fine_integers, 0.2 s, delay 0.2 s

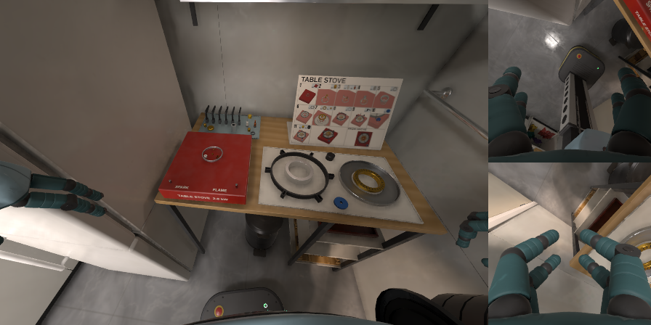R 180 -508 1020, 0 0 -100, 91 41 0, 24, tips 19 -20 131, 19 20 131, -19 20 131, -19 -20 131. L 261 291 1132, 0 2 -100, 52 -86 -2, 112, tips 19 66 131, 19 -66 131, -19 -66 131, -19 66 131. Base. Head -5 48. Camera 130 -12 1392, 66 -6 -75, -9 -100 0
18006,-50779,101983,17040,26390,-4,2395,1857,-2009,13110,1857,2006,13124,-1857,2006,13124,-1857,-2004,13127,26067,29067,113164,-30054,-8385,-96,11170,1860,6606,13106,1857,-6609,13104,-1857,-6608,13104,-1857,6609,13104,0,0,0,-946,8392

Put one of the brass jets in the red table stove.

18050,-50643,102053,17026,26370,-34,2447,1857,-1984,13121,1857,2043,13133,-1857,2043,13133,-1857,-2041,13136,26080,29322,113167,-30167,-8682,-113,11170,1860,6608,13105,1857,-6609,13104,-1857,-6608,13104,-1857,6612,13102,236,40,281,-946,8392
